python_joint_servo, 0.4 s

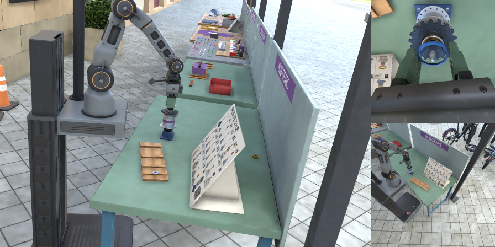R joints -10 9 131 0 40 12, 385 57 1023, 0 0 -100, 2 100 0, 47. Torso joints 578. Base. Camera 227 -1645 1617, 13 92 -37, 99 -10 11
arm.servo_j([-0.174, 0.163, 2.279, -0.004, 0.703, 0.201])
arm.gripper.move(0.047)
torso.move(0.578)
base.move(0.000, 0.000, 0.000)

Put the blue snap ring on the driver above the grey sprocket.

arm.servo_j([-0.174, 0.200, 2.289, -0.004, 0.654, 0.201])
arm.gripper.move(0.037)
